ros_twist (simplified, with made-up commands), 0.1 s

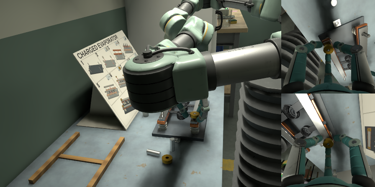R 442 -144 925, 0 0 -100, 57 -82 0, 36, tips 0 -26 147, 23 13 147, -23 13 147. L 342 66 927, 0 -1 -100, 99 11 0, 35, tips 0 26 146, 22 -13 146, -22 -13 146. Base. Camera 272 738 1289, 31 -87 -39, -95 -30 -8

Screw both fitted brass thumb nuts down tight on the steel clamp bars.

right_twist: {linear: {x: -0.003, y: -0.003, z: 0.002}, angular: {x: 0.00, y: 0.00, z: 1.99}}
right_gripper: {position: 0.036}
right_thumb: {thumb_x: 0.000, thumb_y: 0.000, thumb_z: 0.000}
right_index: {index_x: 0.000, index_y: 0.000, index_z: 0.000}
right_middle: {middle_x: 0.000, middle_y: 0.000, middle_z: 0.000}
left_twist: {linear: {x: 0.001, y: 0.003, z: 0.002}, angular: {x: -0.01, y: 0.00, z: 2.02}}
left_gripper: {position: 0.035}
left_thumb: {thumb_x: 0.000, thumb_y: 0.000, thumb_z: 0.000}
left_index: {index_x: 0.000, index_y: 0.000, index_z: 0.000}
left_middle: {middle_x: 0.000, middle_y: 0.000, middle_z: 0.000}
cmd_vel: {linear: {x: 0.000, y: 0.000}, angular: {z: 0.00}}
